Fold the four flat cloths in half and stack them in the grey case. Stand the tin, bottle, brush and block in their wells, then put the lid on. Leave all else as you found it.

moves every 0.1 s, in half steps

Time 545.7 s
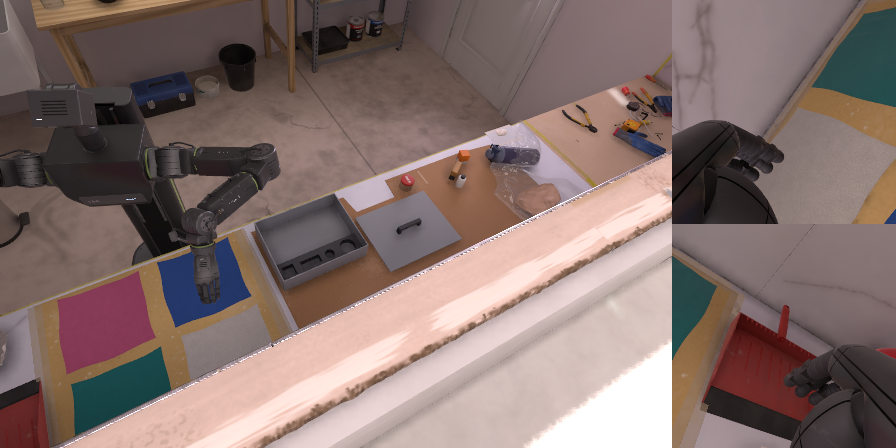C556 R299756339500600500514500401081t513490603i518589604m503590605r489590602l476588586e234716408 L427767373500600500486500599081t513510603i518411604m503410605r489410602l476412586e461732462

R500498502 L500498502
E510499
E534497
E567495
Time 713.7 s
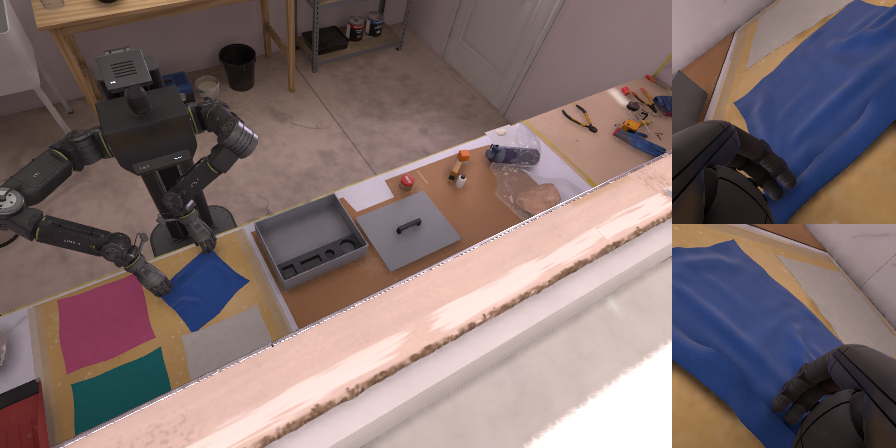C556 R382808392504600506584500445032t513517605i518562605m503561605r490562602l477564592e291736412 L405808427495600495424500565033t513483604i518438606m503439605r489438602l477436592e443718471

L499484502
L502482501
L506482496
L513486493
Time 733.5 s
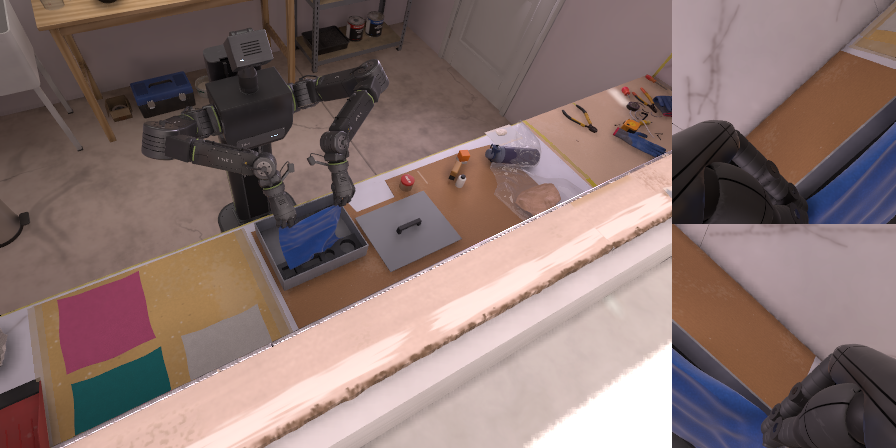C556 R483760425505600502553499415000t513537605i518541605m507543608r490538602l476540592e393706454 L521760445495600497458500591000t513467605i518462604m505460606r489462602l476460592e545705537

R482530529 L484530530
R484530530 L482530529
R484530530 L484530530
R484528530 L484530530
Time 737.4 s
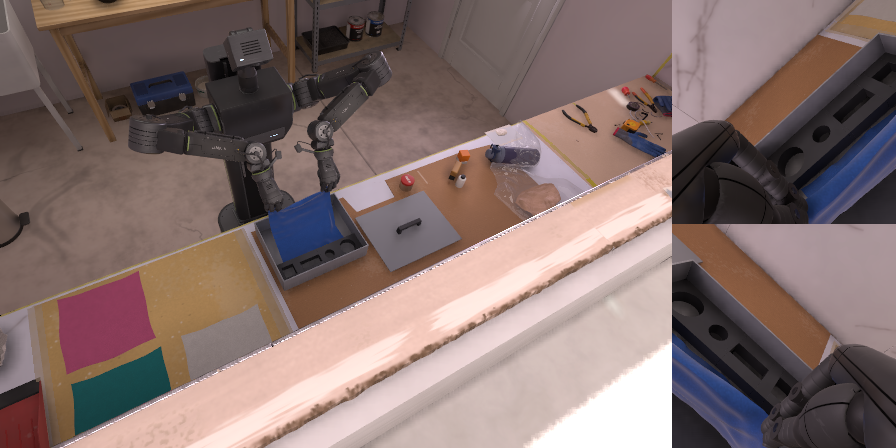C556 R472769446505600502553500415000t513537605i518541605m507543608r490538602l476540592e385704456 L510769467495600498458500591000t513467605i518462604m505460606r489462602l476460592e548704546

L496486503
hold
hold
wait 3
R499504502 L499504502
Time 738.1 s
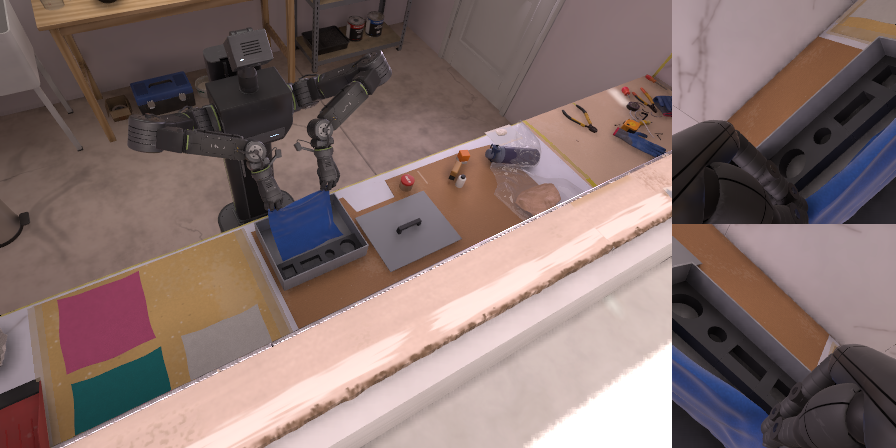C556 R472768447504600503553500415000t513537605i518541605m507543608r490538602l476540592e384703456 L509767467495600498458500591000t513467605i518462604m505460606r489462602l476460592e548703546

R498510504 L498510504
R498520504 L498520504
R498526504 L498526504
R498532504 L498530504e499506488
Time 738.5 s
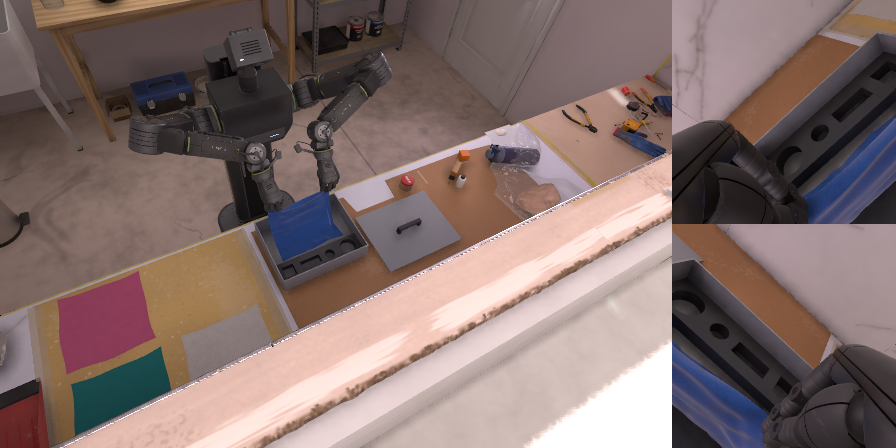C556 R472770447504600502553500415000t513537605i518541605m507543608r490538602l476540592e385704456 L509770467495600498458500591000t513467605i518462604m505460606r489462602l476460592e548704545

R498534504 L498532504
R499534502 L498534504
R499534502e511510492 L499536502
R500534500e514510491 L500534500
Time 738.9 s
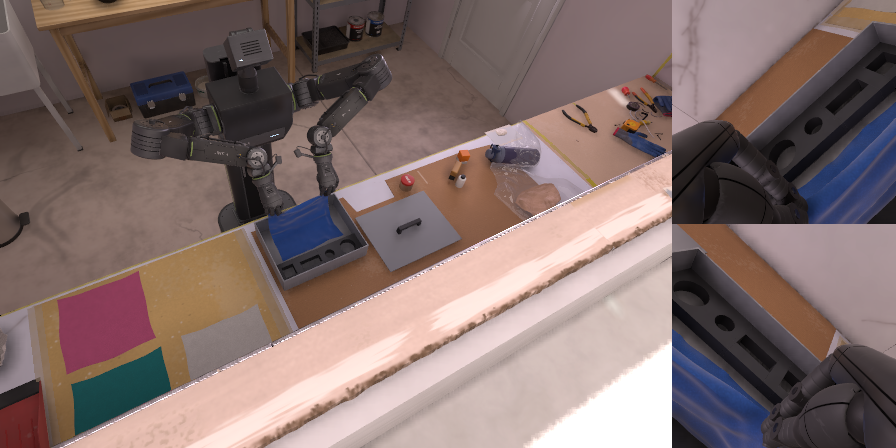C556 R471775447504600502553500415000t513537605i518541605m507543608r490538602l476540592e386706454 L509775467495600498458500591000t513467605i518462604m505460606r489462602l476460592e549706543

R501534498 L501534498
R502532496502502501500 L502534496
R503532495 L503532495
R501526494 L503526495
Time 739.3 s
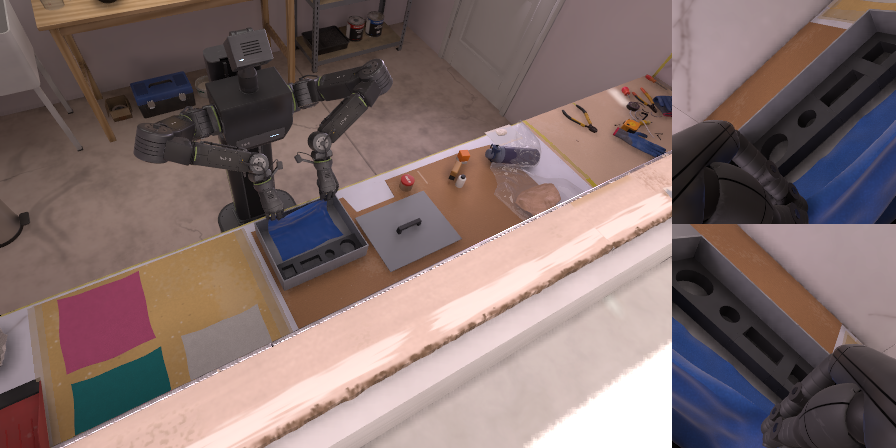C556 R472781446504600503552500415000t513537605i518541605m507543608r490538602l476540592e388708452 L509781467495600498458500591000t513467605i518462604m505460606r489462602l476460592e549708541

R500520496 L502520496
L501512498e506516492
R500504500
hold
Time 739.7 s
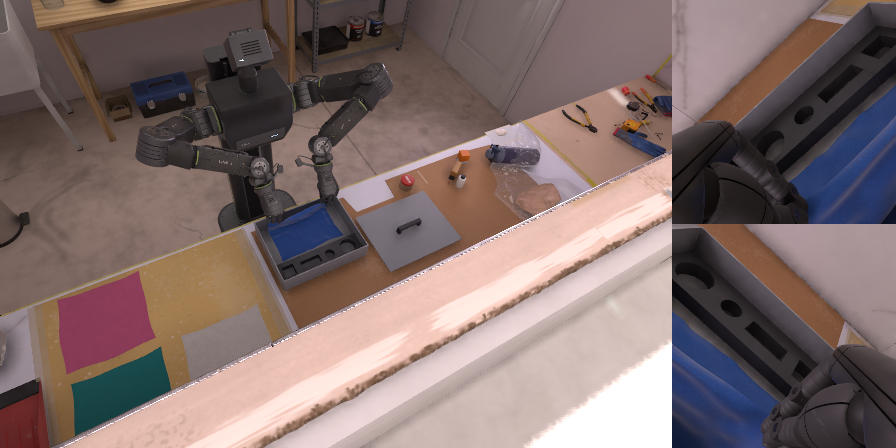C556 R472784445504600503552501414000t513537605i518541605m507543608r490538602l476540592e389710451 L510784466495600498458500591000t513467605i518462604m505460606r489462602l476460592e550711539

hold
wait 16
R499500502
R500500500 L501500498
R503502495498500499500 L502500496
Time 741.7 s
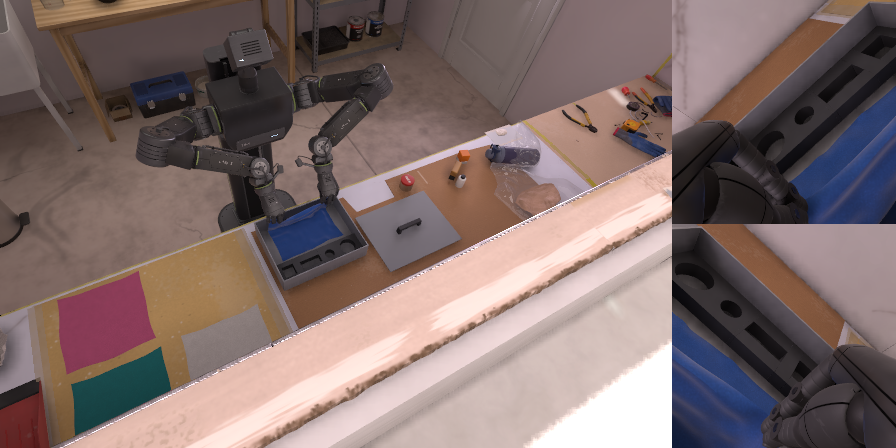C556 R472785445504600503552501415000t513537605i518541605m507543608r490538602l476540592e389710451 L510785465495600498458500591000t513467605i518462604m505460606r489462602l476460592e550711539

R505502491 L505502491
R508504486 L507504488
R509506482 L509504482
R509508478498498499500 L512506477
